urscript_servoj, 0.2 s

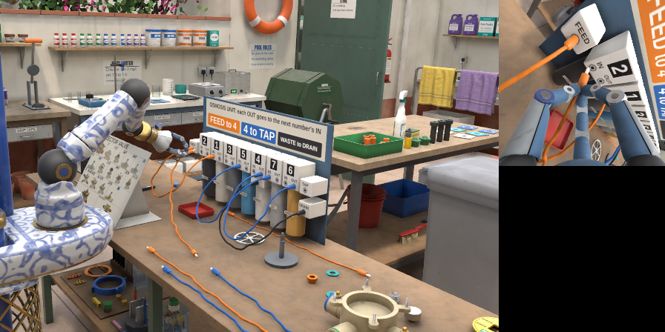R joints 1 49 53 100 62 -64 -3, 663 261 215, 87 -9 -48, 15 -89 44, 3, tips 0 -12 147, 7 4 145, -7 5 148. Torso joints 516. Base. Camera -475 -1553 741, 61 75 -26, 78 -62 4
servoj([0.0105, 0.8597, 0.9229, 1.7458, 1.0798, -1.1257, -0.0575])
rq_move(250)
set_thumb([0.000, -0.012, 0.147])
set_index([0.007, 0.004, 0.145])
set_middle([-0.007, 0.005, 0.148])
set_torso([0.516])
set_base([0.000, 0.000, 0.0000])

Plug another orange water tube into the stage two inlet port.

rq_move(255)
set_thumb([0.000, -0.007, 0.145])
set_index([0.005, 0.002, 0.144])
set_middle([0.001, 0.000, 0.144])
set_base([0.000, 0.000, -0.0001])
